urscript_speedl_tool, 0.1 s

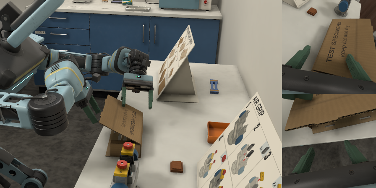R -154 580 1176, 47 88 -1, -3 1 -100, 73. L -1 539 1191, 0 58 -82, -99 -12 -9, 88. Base. Camera 640, 1 39 92, 100 -2 0

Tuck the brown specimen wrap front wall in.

speedl(in_tool([0.066, 0.041, -0.088, 0.02, -0.80, 0.02]), a=5) # right
rq_move(85) # right
speedl(in_tool([-0.066, 0.005, 0.046, 0.00, 0.00, 0.00]), a=5) # left
rq_move(50) # left
set_base([0.000, 0.000, 0.00])
